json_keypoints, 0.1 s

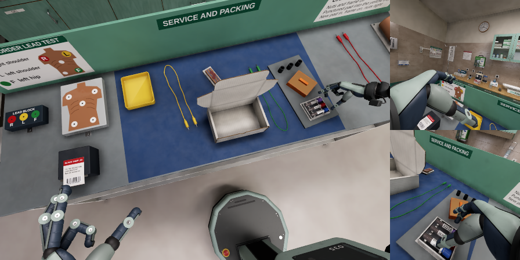R 557 -326 88, -11 48 -87, 98 19 -2, 54, tips 12 1 106, 17 80 107, 4 56 99, -8 34 56. L 362 401 497, 83 -36 -42, -50 -82 -29, 81, tips 13 11 103, 20 -89 104, 5 -89 105, -8 -33 56. Base. Camera 350 261 779, 29 -5 -95, -24 -97 -2
{"right": {"points": [569.4, -383.3, 192.4, 520.2, -332.7, 88.5, 593.3, -318.8, 87.3], "thumb": [12.4, 1.0, 106.0], "index": [16.5, 79.8, 106.8], "middle": [4.0, 56.1, 98.9], "ring": [-8.1, 34.1, 55.5]}, "left": {"points": [261.6, 443.9, 547.2, 336.7, 359.6, 482.5, 386.8, 441.7, 511.9], "thumb": [12.6, 10.6, 103.2], "index": [19.7, -88.9, 104.3], "middle": [5.5, -89.5, 105.3], "ring": [-8.4, -33.5, 55.8]}, "base": [0.0, 0.0, 0.000]}

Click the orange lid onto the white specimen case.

{"right": {"points": [569.4, -383.4, 192.3, 507.2, -335.2, 88.6, 606.1, -316.4, 87.0], "thumb": [12.4, -10.5, 103.5], "index": [19.6, 89.3, 104.7], "middle": [5.0, 85.6, 105.5], "ring": [-8.1, 33.7, 55.1]}, "left": {"points": [261.5, 444.2, 547.0, 336.6, 359.8, 482.4, 386.7, 442.0, 511.8], "thumb": [12.6, 10.3, 103.3], "index": [19.8, -89.0, 104.3], "middle": [5.6, -89.5, 105.3], "ring": [-8.3, -33.5, 55.7]}, "base": [0.0, -0.1, 0.000]}
